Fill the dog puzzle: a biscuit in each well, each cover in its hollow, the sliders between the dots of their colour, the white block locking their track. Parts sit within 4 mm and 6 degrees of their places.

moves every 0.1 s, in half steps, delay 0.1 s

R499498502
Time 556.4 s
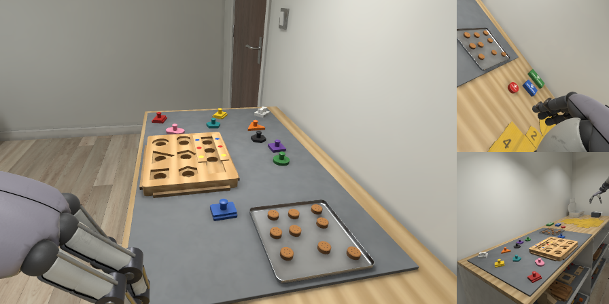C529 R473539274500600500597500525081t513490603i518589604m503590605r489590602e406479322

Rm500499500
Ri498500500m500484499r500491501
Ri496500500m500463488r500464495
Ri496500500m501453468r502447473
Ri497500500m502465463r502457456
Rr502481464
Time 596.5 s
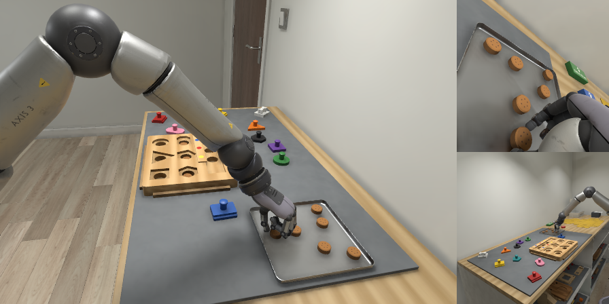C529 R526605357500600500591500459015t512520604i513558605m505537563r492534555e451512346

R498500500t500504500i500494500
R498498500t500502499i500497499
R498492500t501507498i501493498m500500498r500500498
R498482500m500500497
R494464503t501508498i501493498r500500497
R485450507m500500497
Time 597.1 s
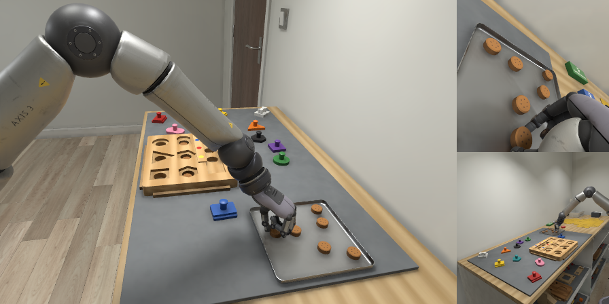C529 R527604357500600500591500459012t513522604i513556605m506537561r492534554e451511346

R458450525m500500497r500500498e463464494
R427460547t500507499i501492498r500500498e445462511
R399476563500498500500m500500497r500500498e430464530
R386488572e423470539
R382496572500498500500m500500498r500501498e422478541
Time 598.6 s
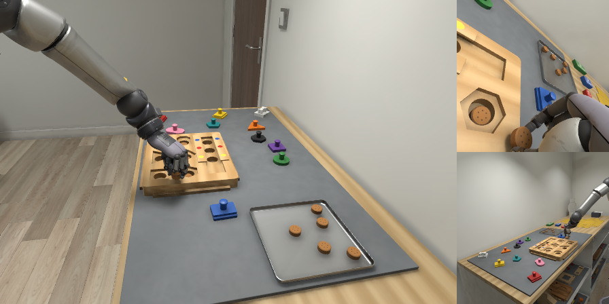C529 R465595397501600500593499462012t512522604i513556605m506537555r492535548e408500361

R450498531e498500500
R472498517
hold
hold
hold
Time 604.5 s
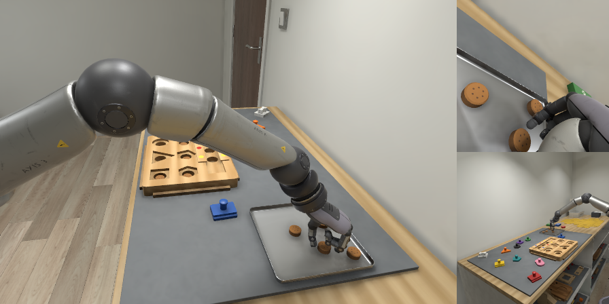C529 R550604348500600500596500472020t512516605i513562605m506537562r492534555e466524328

hold
hold
R496498501
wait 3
Rt500505500i500495500
R498500500t500506500
R498502500i500494500
Rt500505500i500494500
Rt500501500i500498500
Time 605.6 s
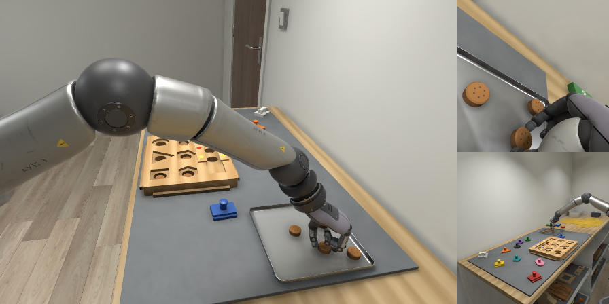C529 R550604349500600500596500472014t512521605i513558606m506537562r492534555e466524328

Rt501506498i501494498m500500499r500500499
R498492500t501507498i501493498m500500497r500500497
R498482500t501509498i501492498
R494466503m500500497
R487456508m500500497r500500498
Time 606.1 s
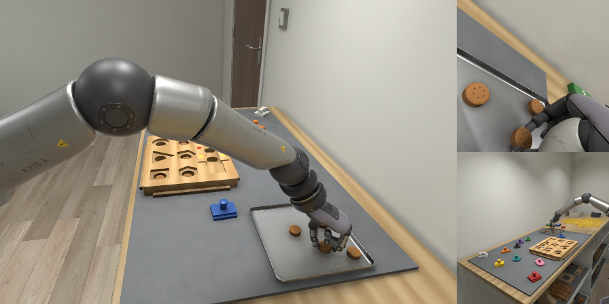C529 R550604349500600500596500472012t512522604i513556605m506537560r492534553e466524328

R462454527i501492498r500500498e476460500
R437458549
R411472565m500500497r500500498
R401486575
R395496578e444454556
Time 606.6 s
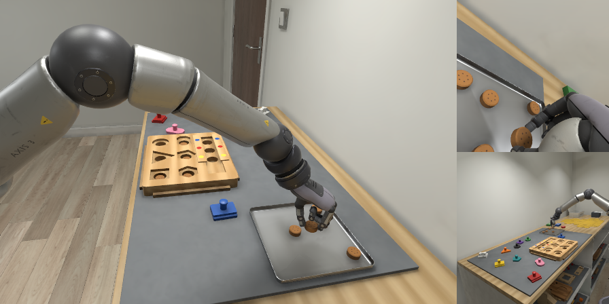C529 R541595356501600500596499472011t513523604i513556605m506537556r492534550e459515331

R394500580m500501499r499501499e444462554
R394498580e444468552
R394498580e442474552
R394498580e441480550
R394500580e441484548
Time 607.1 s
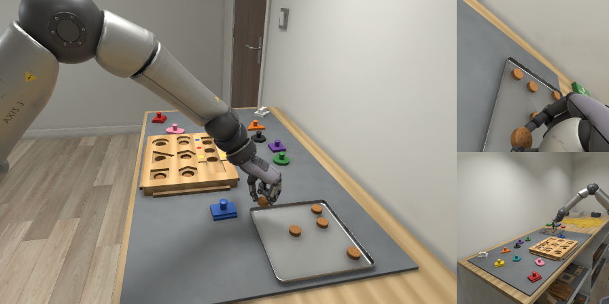C529 R518595374501600500596499472012t513523604i513556605m506538554r491535548e446506344

R396498580e443488546
R396498580e444490544
R394498580e446494541
R393498578e446498539
R393498578e447502537
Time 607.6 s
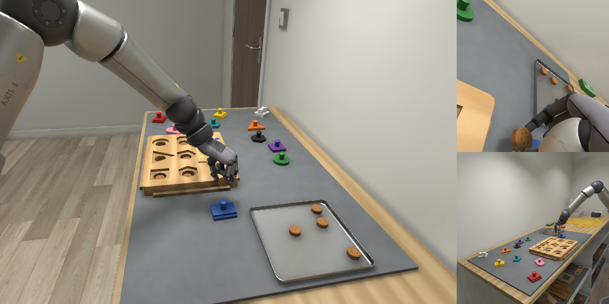C529 R495595391501600500596499472012t513523604i513556605m506538554r491535548e433503354

R394498580e449506537
R396498580e451510536
R394498580e453512536
R394498580
R395498578
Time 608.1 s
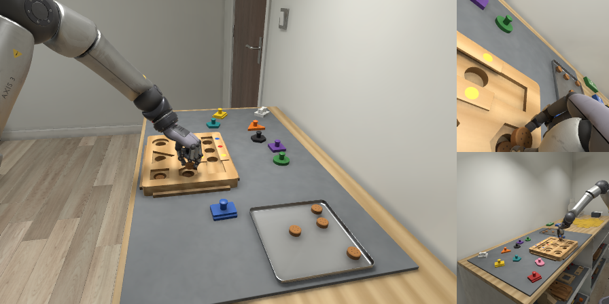C529 R472595409501600500596499472012t513523604i513556605m506538554r491535548e421504363

R404500571
R417500562
R437498547
R455498534
R477498518
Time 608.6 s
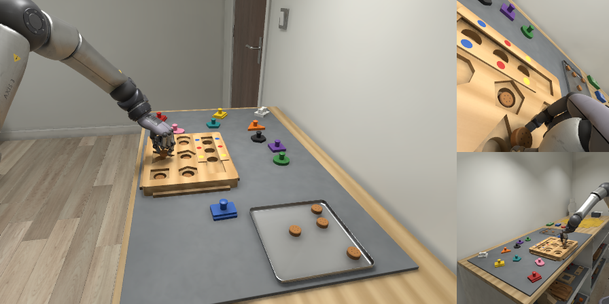C529 R452595425501600500596499472012t513523604i513556605m506538554r491535548e411509370

hold
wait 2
R498498498
hold
R498498498
R499498496
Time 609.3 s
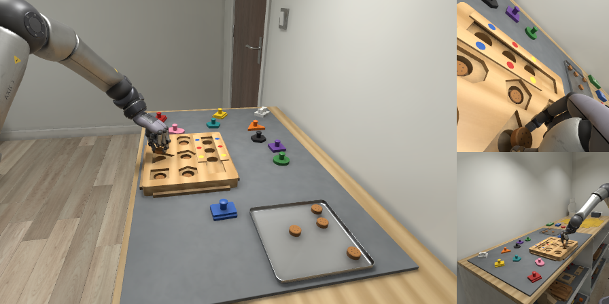C529 R449595427500600500596500472012t513523604i513556605m506538554r491535548e410510371

hold
hold
hold
hold
R498510500e509506503
R498520500
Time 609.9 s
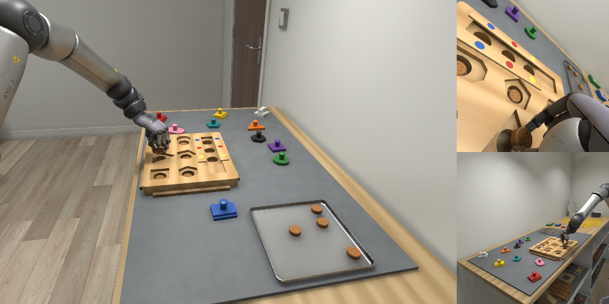C529 R449595427500600500596500472012t513523604i513556605m506538554r491535548e410510371

R500526500
R500522500
R500518498
R498512498
Rt499507498
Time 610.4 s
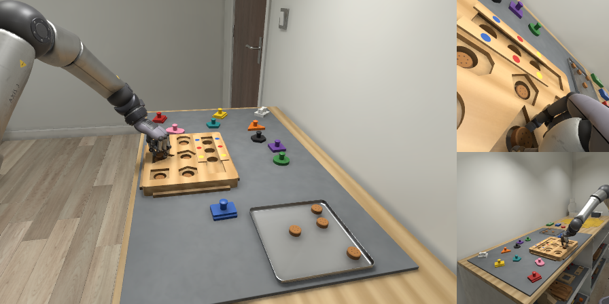C529 R449600427500600500596500472012t513523604i513556605m506538554r491535548e411512373

R498502500
hold
hold
hold
R498498498t500504499i500496499
Rt501500500i500500501
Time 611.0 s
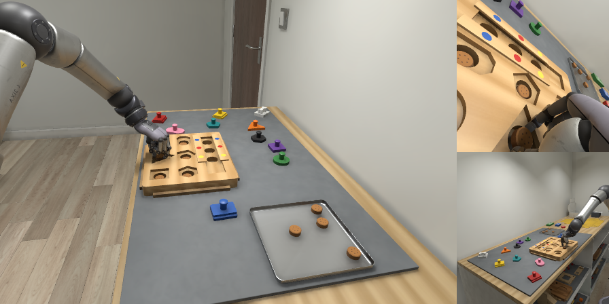C529 R449600427500600500596500472012t512522604i513556605m506538554r491535548e411512373

R498496498t500498500i500502500
R498494498t500497500i501503500
R500488500t499495500i500504499
R500480498t499494500i500504500
R509474490500502500500t499494500i500504500
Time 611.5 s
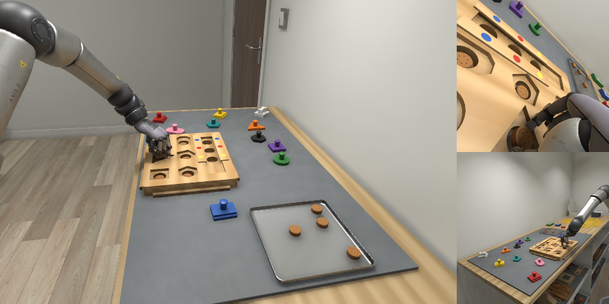C529 R449599427500600500596500472016t512520604i513560605m506538554r491535548e411512373

R523472480500504500500t500497500i500502500m500499503r500499502
R550478461500508500500m500500505r500499504
R574486443500512500500t501500500m500499506r500499505
R591494428500518500500m499500505r501500504e548482472
R599496423500520500500r501500503
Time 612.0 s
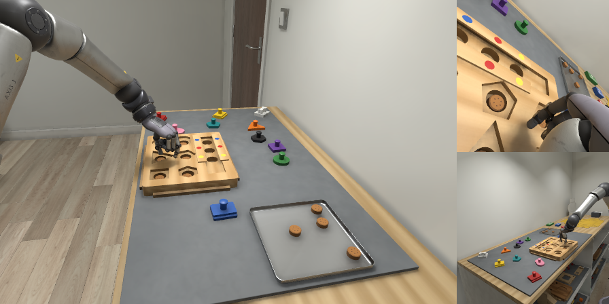C529 R459595419500600500594500467021t512516604i513563605m506537560r491534553e414508369

R602498420500520500500
R602500420500520500500m500500501
R600500421500520500500e554498473
R600498421500522500500e556500472
R602498420500522500500e558504472
